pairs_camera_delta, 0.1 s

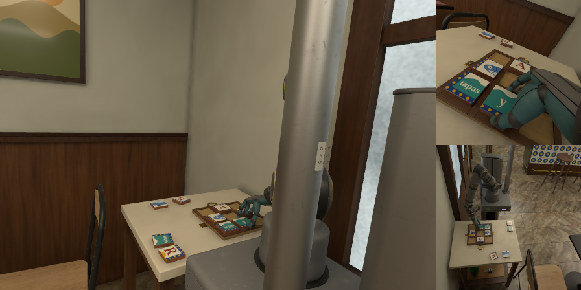R 91 260 843, -45 88 -11, -53 -17 83, 34, tips 12 8 104, 13 70 105, 6 37 53. Base. Camera 405, 8 -99 -15

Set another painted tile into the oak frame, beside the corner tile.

position x=-1 y=+0 z=+0 grip=-15 thumb thumb_x=+0 thumb_y=+5 thumb_z=+0 index index_x=+0 index_y=-6 index_z=+0 middle middle_x=+0 middle_y=+0 middle_z=+0 | base forward=+0 left=+0 turn_left=+0.0
